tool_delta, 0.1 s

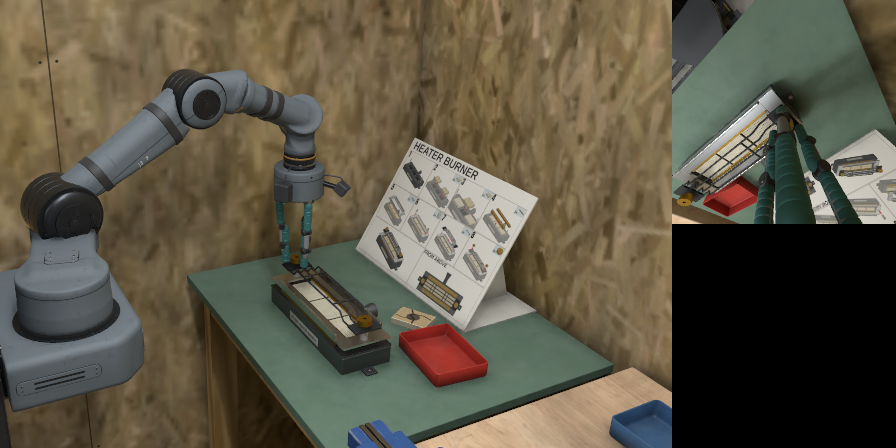R -55 723 1477, 0 100 0, -52 0 85, 34. Base. Camera 826, 1 40 92, 100 -3 0

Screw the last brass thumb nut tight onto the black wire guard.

R501501501500500465501 B500500500
